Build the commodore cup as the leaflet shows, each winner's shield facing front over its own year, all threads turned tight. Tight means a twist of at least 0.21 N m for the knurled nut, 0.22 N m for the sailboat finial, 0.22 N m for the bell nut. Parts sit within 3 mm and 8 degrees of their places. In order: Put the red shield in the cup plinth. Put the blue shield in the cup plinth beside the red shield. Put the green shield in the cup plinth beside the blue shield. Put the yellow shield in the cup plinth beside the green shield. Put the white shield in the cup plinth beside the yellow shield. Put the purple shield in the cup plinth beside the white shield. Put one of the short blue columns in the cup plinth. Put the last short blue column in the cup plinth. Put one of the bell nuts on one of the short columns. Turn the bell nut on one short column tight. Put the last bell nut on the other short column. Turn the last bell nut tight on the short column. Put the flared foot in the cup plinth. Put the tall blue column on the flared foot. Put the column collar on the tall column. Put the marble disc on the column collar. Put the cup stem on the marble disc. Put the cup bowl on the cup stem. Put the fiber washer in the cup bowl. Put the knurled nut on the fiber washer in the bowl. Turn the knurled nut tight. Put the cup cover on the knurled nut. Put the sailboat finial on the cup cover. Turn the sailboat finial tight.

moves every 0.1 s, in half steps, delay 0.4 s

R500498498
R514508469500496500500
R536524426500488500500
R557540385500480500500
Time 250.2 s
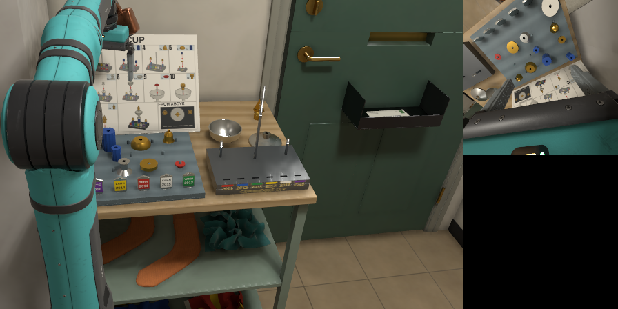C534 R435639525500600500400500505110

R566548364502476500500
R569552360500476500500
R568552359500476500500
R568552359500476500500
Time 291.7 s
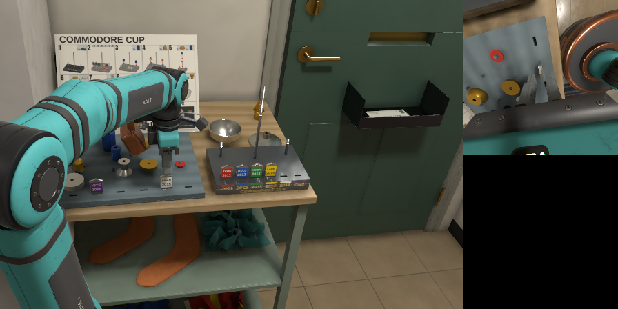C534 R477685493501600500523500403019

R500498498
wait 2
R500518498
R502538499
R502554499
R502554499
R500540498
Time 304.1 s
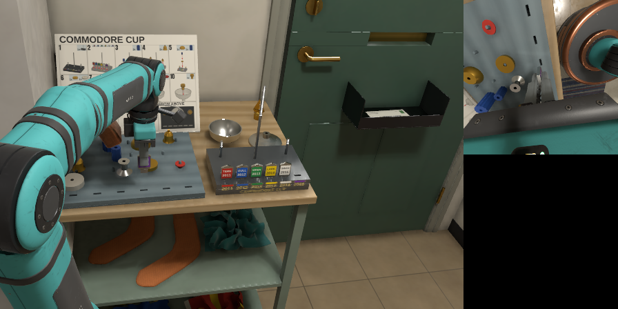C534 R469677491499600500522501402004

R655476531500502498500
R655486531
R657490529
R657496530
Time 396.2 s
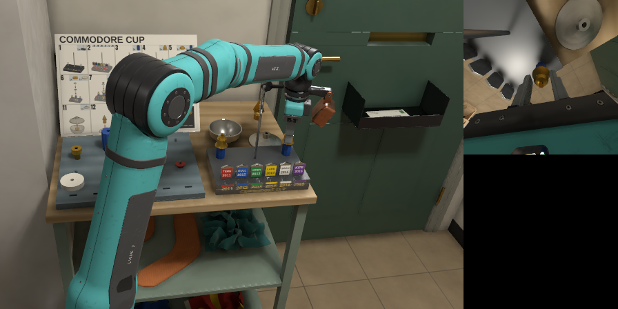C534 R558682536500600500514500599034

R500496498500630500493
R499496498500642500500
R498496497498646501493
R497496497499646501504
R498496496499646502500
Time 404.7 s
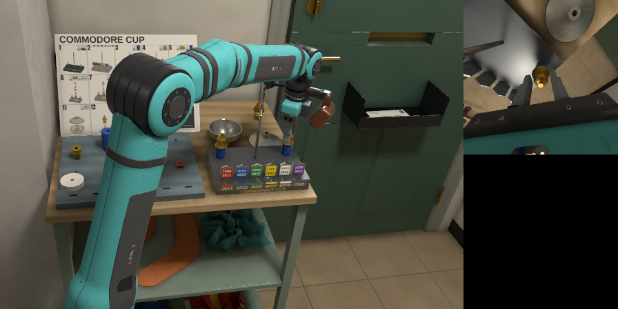C534 R558682536500600500523500597034

R499496498500640500500
R498496497500644500500
R497496497500646500493
R498496496500646500504
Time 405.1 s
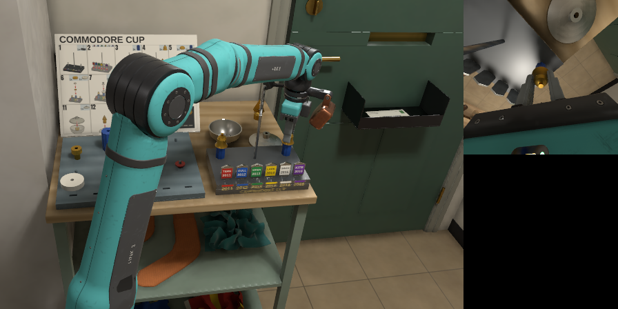C534 R558682536500600500552500586025

R497496497500638500500
R497496495500598500500
R496496496500546500510
R495496497500474500500
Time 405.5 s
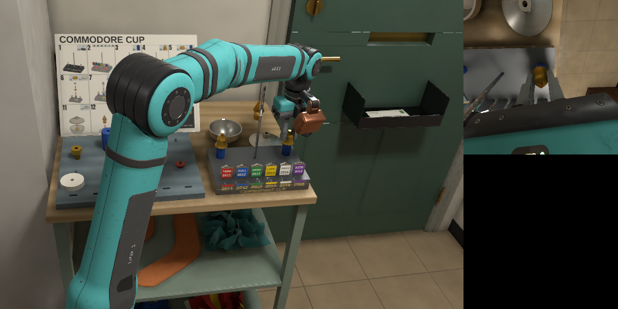C534 R559682536500600500598500520025

R498498498500414500500
R500498500500376500500
R500498498500360500500
R498496498500356500500
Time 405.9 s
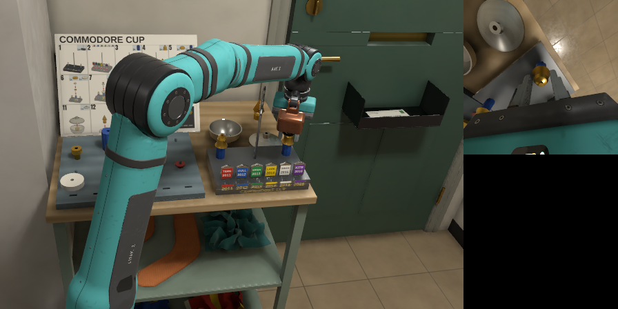C534 R558682536500600500598500480035

R497496497501356498500
R497496498501356498500
R499496499501364499500
R499498498500402500500
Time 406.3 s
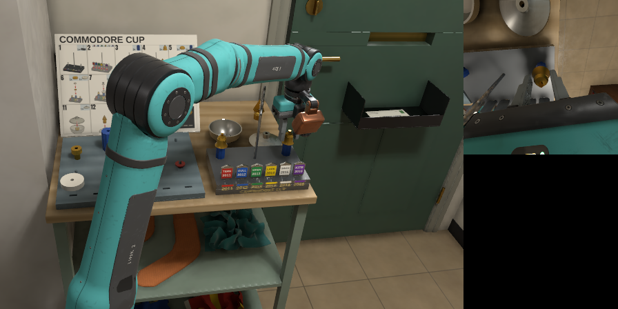C534 R558682536500600500584500554035

R499498498500454500493
R498498499500526500500
R498496498500586500493
R498496498500624500500
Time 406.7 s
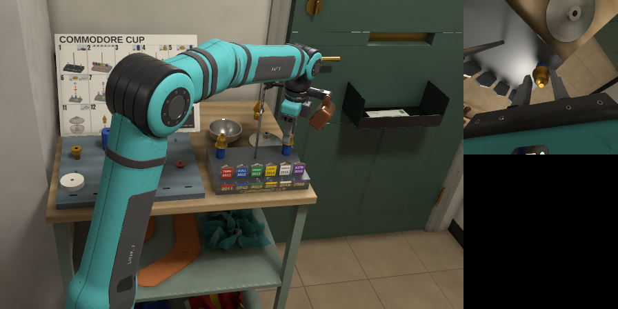C534 R558682536500600500523500597035

R497496499500640500493
R498496497500644500500
R497496497500644500500
R497496498500644500504
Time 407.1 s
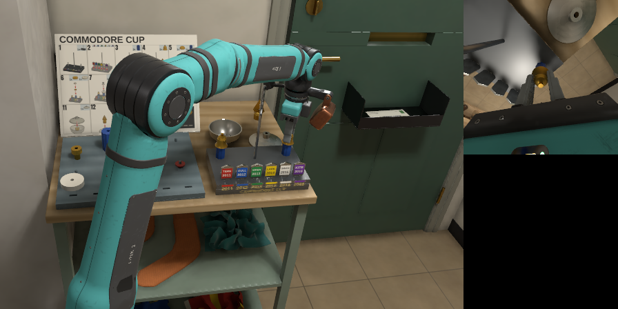C534 R558682536500600500552500586025

R497496497500638500500
R496496497500600500500
R496496496500546500510
R495496497500472500509
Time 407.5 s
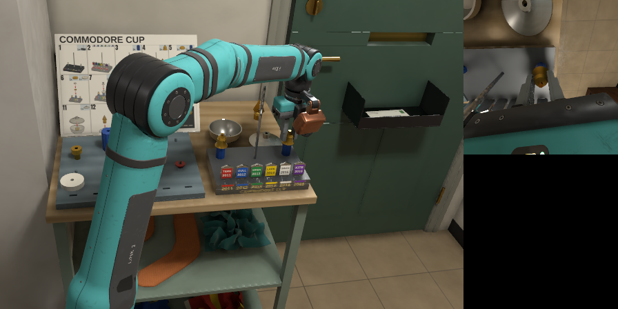C534 R559682536500600500598500520025

R498498498500414500500
R500498500500376500500
R500498500500360500500
R498496498500356500500
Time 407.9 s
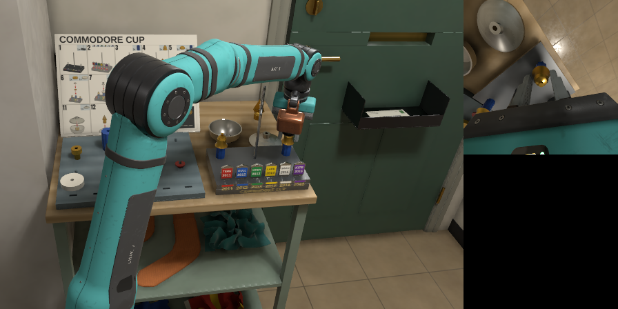C534 R558682536500600500599500483034

R497496497501356498500
R497496498501356498500
R499496499501364499500
R499498498500402500500
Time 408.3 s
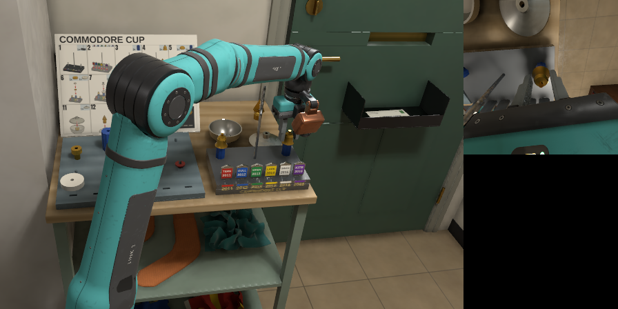C534 R558682536500600500584500554034

R499498498500446500500
hold
hold
hold
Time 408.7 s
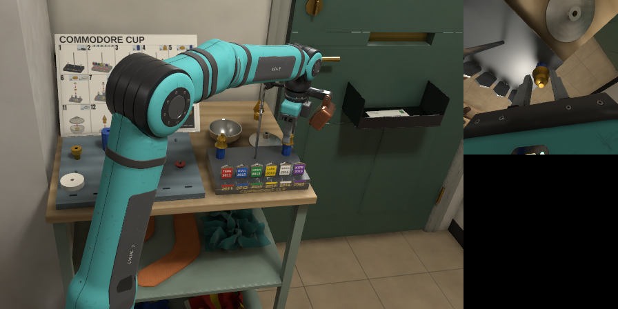C534 R558682536500600500523500597034

hold
R498496498500546500493
R498496498500592500500
R498496498500630500493
R499498498500642500500
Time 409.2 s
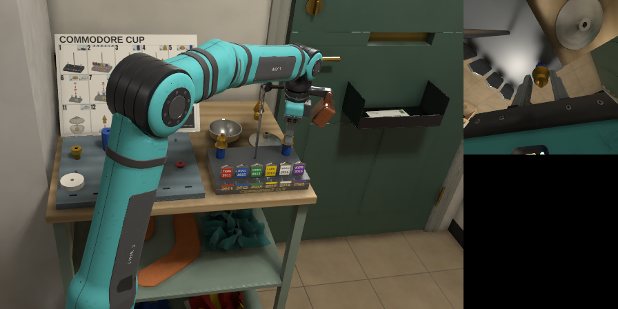C534 R558682536500600500515500599034

R498498497500644500500
R497498497500644500500
R498498496498644499493
R497498497497636501504
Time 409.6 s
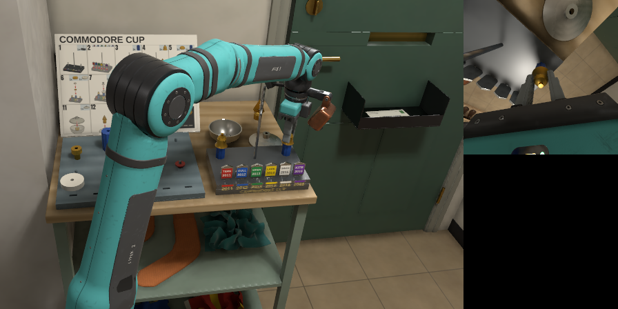C534 R558682536500600501560500580026

R497498495498598502500
R496498496500546502510
R495496497500474500508
R498496498500414500500
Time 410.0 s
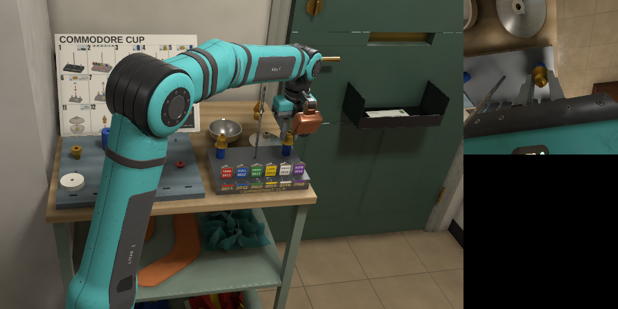C534 R559682536500600501599500510026

R498496498500376500500
R498498498500360500500
R498498498500356500500
R498496499501356498500
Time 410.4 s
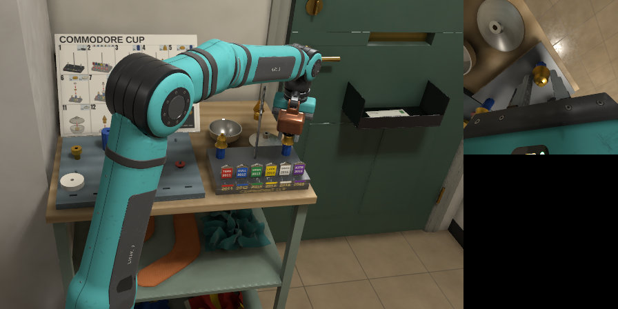C534 R558682536500600501599500489034

R498496499501356498500
R499496499501364499500
R499498498500402500500
R499498498500454500493
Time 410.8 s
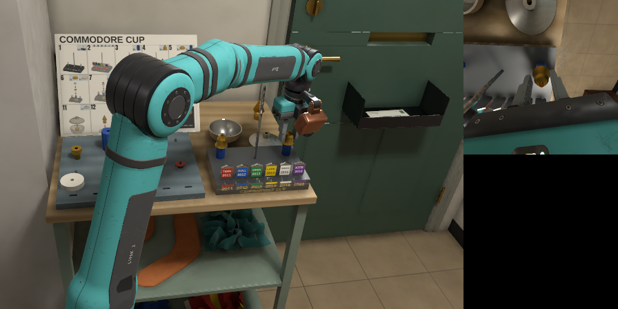C534 R558682536499600500578500563034

R498498499500526500500
R498496498500586498500
R498496498500626500500
R499496498500640500493
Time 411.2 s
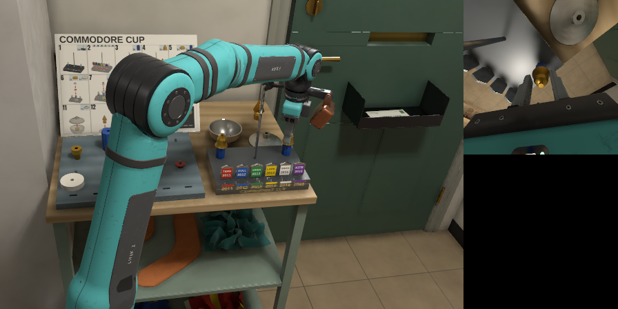C534 R558682536500600500519500598034

R499498498500644500500
R497498497500644500500
R498498496500644500500
R497498497500636500493
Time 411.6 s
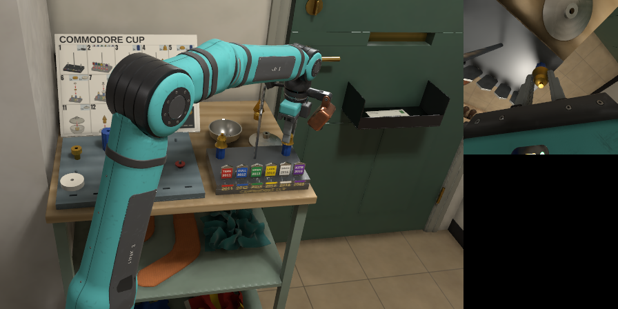C534 R558682536500600500560500580026

R497498495500598500504
R496498496500546500510
R495496497498474500509
R498496498500414500500
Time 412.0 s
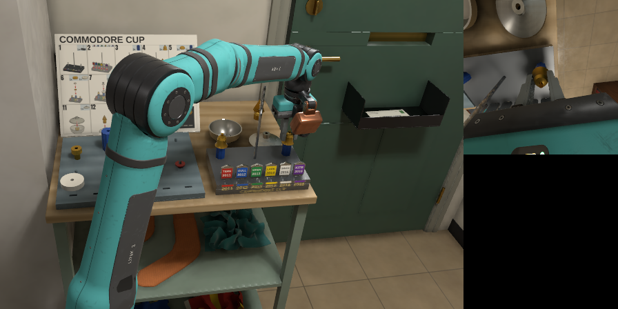C534 R559682536500600501600500510025

R500496498500376500500
R500498498500360500500
R498496498500356500500
R498498499500356500500
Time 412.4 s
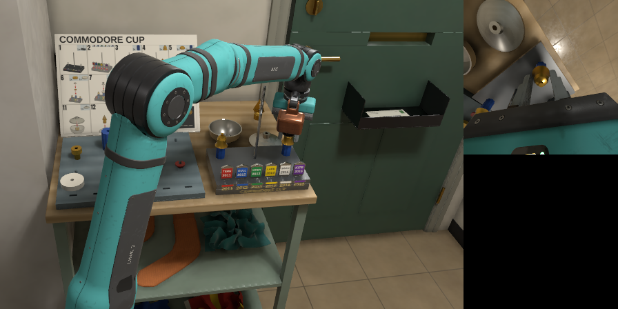C534 R558682536500600500599500483034

R498498499501356498500
R499498499501364499500
R496496498502402499500
R497496499500454500493
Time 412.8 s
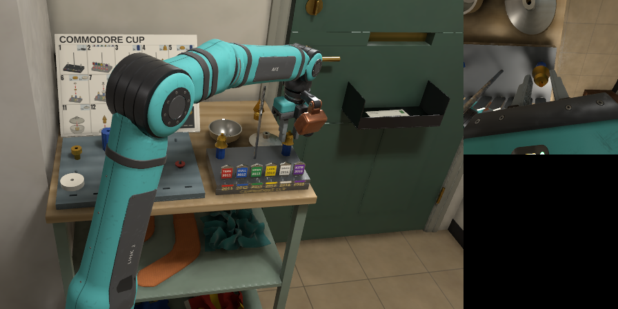C534 R558682536500600500578500563034

R498496499500526500500
R500498498500586500493
R498498498500624500500
R499498498500640500500
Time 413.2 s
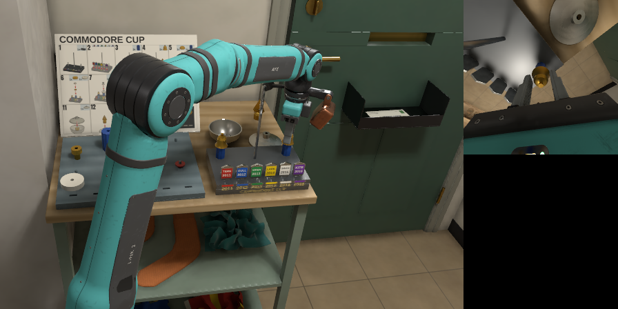C534 R558682536500600500519500598034

R498498497500644500500
R497498497500644500493
R498498496500644500504
R497498497500636500500
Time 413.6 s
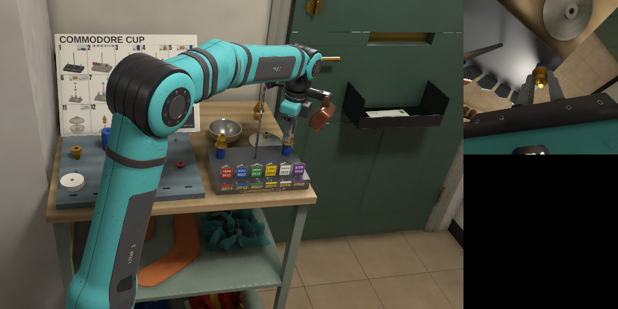C534 R558682536500600500560500580025

R496498497500600500500
R496498496500548500510
R495498497500474500500
R498496498500414500500
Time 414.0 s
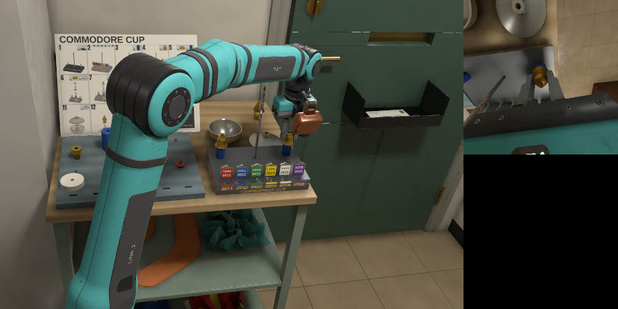C534 R559682536500600501599500510025

R500496498500374500500
R500496498500360500500
R498496498500356500500
R498496499501356498500
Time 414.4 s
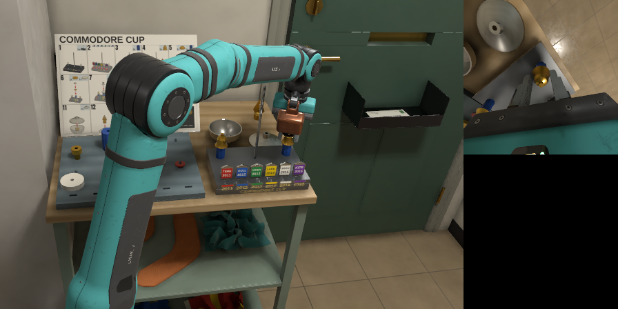C534 R558682536500600501599500489035

R498498499501356498500
R499498499501362499500
R498498497500402500500
R497496499500446500500
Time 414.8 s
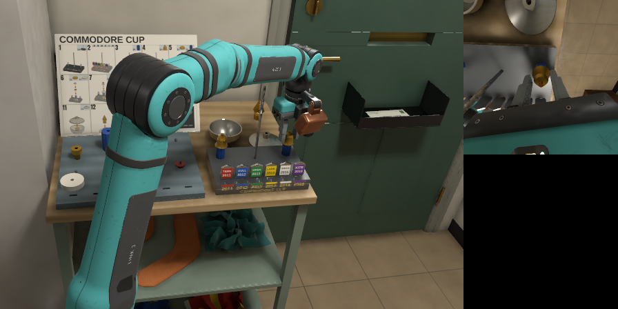C534 R558682536499600500578500563035

R498496499
hold
hold
hold
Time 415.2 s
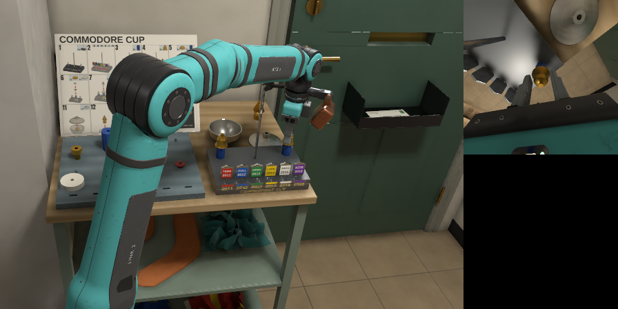C534 R558682536500600500519500598035

R498498498500546498493
R498498498500592500500
R498496498500630500493
R499496498500642500493
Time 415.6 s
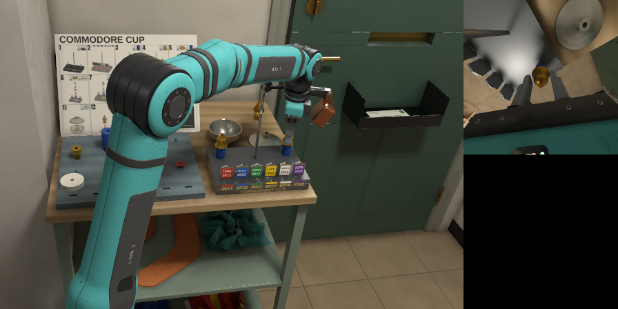C534 R558682536500600500515500599035

R498496497500644500500
R497496497500644500500
R498496496500644500493
R497496497500636500504
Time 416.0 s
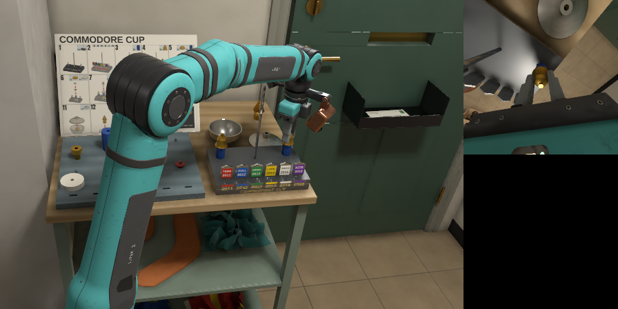C534 R558682536500600500568500573026

R497496495500598500500
R496496496498546500510
R495496497498474500508
R498496498498414500500
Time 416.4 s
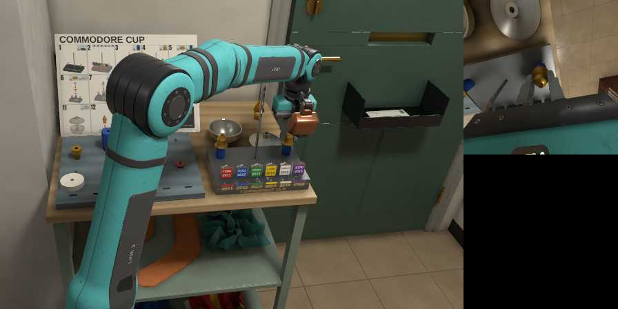C534 R559683536500600501600500500026

R500498498500376500500
R500498498500360500500
R498498498500356500500
R498496499500356500500
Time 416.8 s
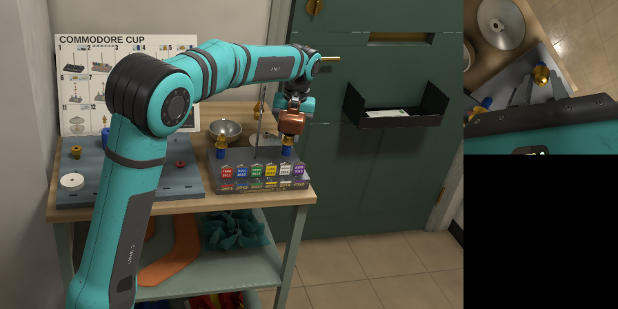C534 R558682536500600500600500497034

R498496499500356500500
R499496499501364499500
R497498499502402499500
R497498499502452499493
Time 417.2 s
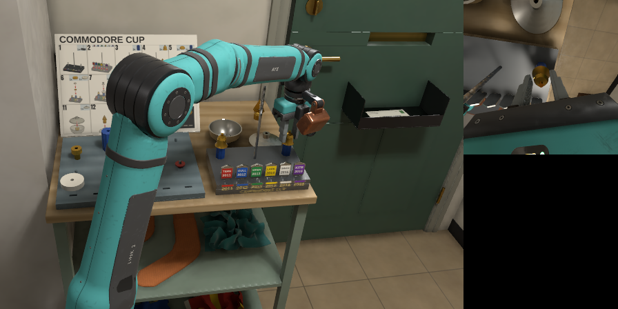C534 R558682536500600500571500570034

R498496499500514500500
R498496498500562500500
R498496498500592500493
R498498499500604500500
